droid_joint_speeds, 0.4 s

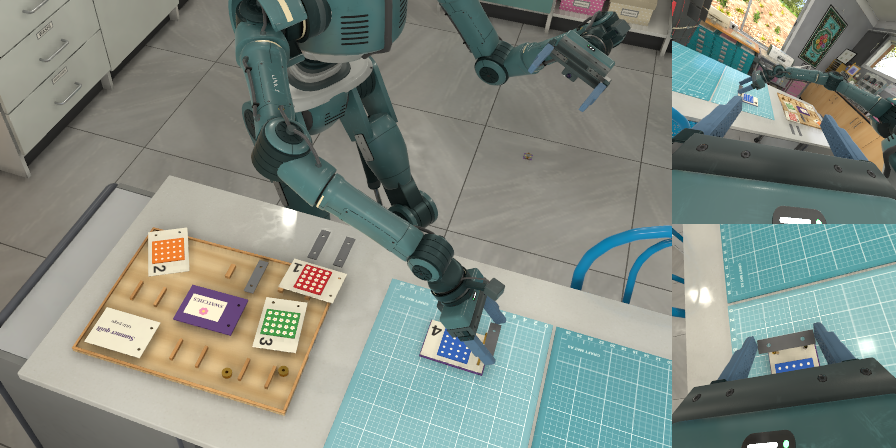R joints 83 33 -107 57 -76 32 -11, 695 -216 62, 53 32 -79, 51 -86 0, 79. L joints 24 20 11 106 -80 88 -27, 464 168 288, 23 -97 -7, -92 -24 32, 110. Torso joints 342. Base. Camera 1073 -884 1136, -52 43 -74, 63 78 0

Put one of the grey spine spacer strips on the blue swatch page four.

[0.00, 0.06, -0.03, 0.08, -0.04, -0.02, 0.03, 0.34, 0.00, 0.00, 0.00, 0.00, 0.00, 0.00, 0.00, 0.00, 0.000, 0.000, 0.000, 0.000]
